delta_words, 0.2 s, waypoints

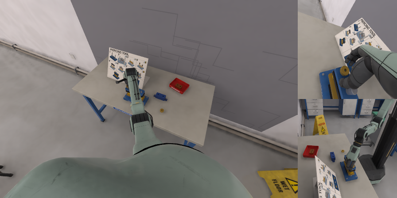R -171 754 691, 0 100 0, -32 0 95, 59, tips 20 17 149, 31 95 149, 8 95 149, -13 49 80. Base. Camera 1713, 0 81 59, 100 0 0

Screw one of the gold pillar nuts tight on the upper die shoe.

R left 3 near 3 ccw 3 close 1t500500500i500500500m500499500r500500500 B500500500
